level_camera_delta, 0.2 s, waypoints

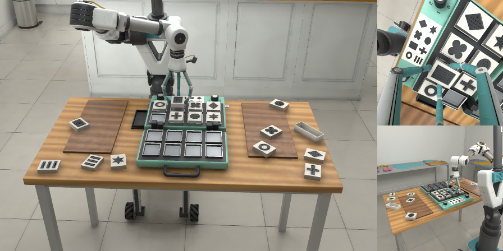R -45 895 1638, 0 100 -1, -4 -1 -100, 55, tips 0 -30 198, 31 17 199, -32 16 199. Base. Camera 976, 0 53 85, 100 0 0

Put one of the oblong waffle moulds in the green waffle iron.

R499511499499499500485t500508499i477493494m522492495 B500500500
